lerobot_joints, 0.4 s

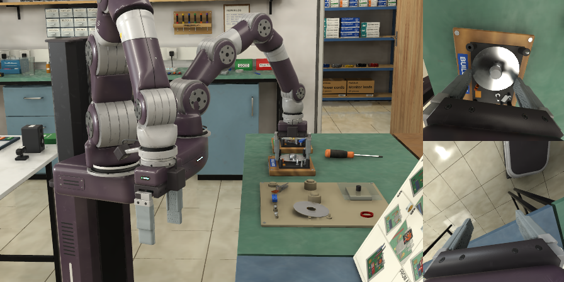R joints 41 7 19 121 0 33 -41, 285 -381 139, 0 0 -100, 0 100 0, 94. L joints 61 43 10 96 -1 31 -137, 266 562 32, 0 1 -100, 97 24 0, 93. Torso joints 669. Base. Camera 770 -1222 529, -40 89 -23, 91 41 -2
{"right_j1.pos": 40.7, "right_j2.pos": 7.1, "right_j3.pos": 18.5, "right_j4.pos": 121.2, "right_j5.pos": 0.0, "right_j6.pos": 33.3, "right_j7.pos": -40.7, "right_grip.pos": 100, "left_j1.pos": 60.9, "left_j2.pos": 42.7, "left_j3.pos": 9.8, "left_j4.pos": 96.4, "left_j5.pos": -0.6, "left_j6.pos": 30.6, "left_j7.pos": -136.5, "left_grip.pos": 98, "t1.pos": 669.3, "forward.pos": 0.0, "left.pos": 0.0, "turn_left.pos": 0.0}

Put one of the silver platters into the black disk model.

{"right_j1.pos": 40.7, "right_j2.pos": 7.1, "right_j3.pos": 18.5, "right_j4.pos": 121.2, "right_j5.pos": 0.0, "right_j6.pos": 33.3, "right_j7.pos": -40.7, "right_grip.pos": 100, "left_j1.pos": 60.8, "left_j2.pos": 42.5, "left_j3.pos": 9.9, "left_j4.pos": 96.7, "left_j5.pos": -0.7, "left_j6.pos": 30.4, "left_j7.pos": -136.3, "left_grip.pos": 100, "t1.pos": 669.3, "forward.pos": 0.0, "left.pos": 0.0, "turn_left.pos": 0.0}
